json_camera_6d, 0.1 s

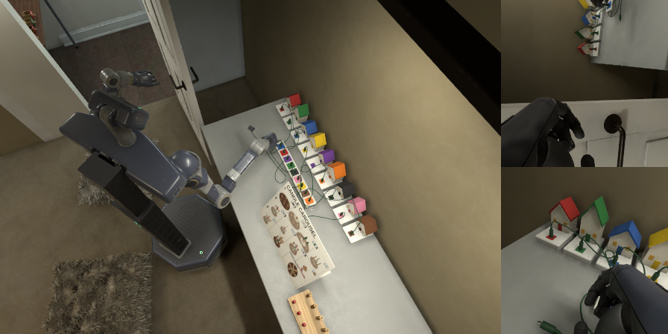R 84 -149 1771, -20 5 98, 86 -47 20, 11, tips 18 28 107, 17 66 108, 7 43 75, -10 40 66, -21 39 59. L -515 -435 1637, 5 -23 97, -100 -3 5, 12, tips 17 -28 107, 17 -66 108, 6 -43 75, -10 -40 66, -21 -39 59. Base. Camera 1607, -3 -45 -89
{"right": {"position": [0.084, -0.149, 1.771], "rotation": [-0.466, -0.883, -0.049, 0.862, -0.466, 0.200], "gripper": 0.011, "thumb": [0.018, 0.028, 0.107], "index": [0.017, 0.066, 0.108], "middle": [0.007, 0.043, 0.075], "ring": [-0.010, 0.040, 0.066], "little": [-0.021, 0.039, 0.059]}, "left": {"position": [-0.515, -0.435, 1.637], "rotation": [-0.017, 0.972, 0.232, -0.998, -0.029, 0.047], "gripper": 0.012, "thumb": [0.017, -0.028, 0.107], "index": [0.017, -0.066, 0.108], "middle": [0.006, -0.043, 0.075], "ring": [-0.010, -0.040, 0.066], "little": [-0.021, -0.039, 0.059]}, "base": [0.000, 0.000, 0.000]}

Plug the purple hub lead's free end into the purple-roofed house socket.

{"right": {"position": [0.082, -0.147, 1.778], "rotation": [-0.459, -0.887, -0.057, 0.864, -0.460, 0.204], "gripper": 0.011, "thumb": [0.018, 0.028, 0.107], "index": [0.017, 0.065, 0.108], "middle": [0.007, 0.043, 0.075], "ring": [-0.010, 0.040, 0.066], "little": [-0.022, 0.039, 0.059]}, "left": {"position": [-0.515, -0.435, 1.637], "rotation": [-0.018, 0.973, 0.232, -0.999, -0.029, 0.046], "gripper": 0.011, "thumb": [0.017, -0.028, 0.107], "index": [0.017, -0.066, 0.108], "middle": [0.006, -0.044, 0.075], "ring": [-0.010, -0.040, 0.066], "little": [-0.021, -0.039, 0.059]}, "base": [0.000, 0.000, 0.000]}
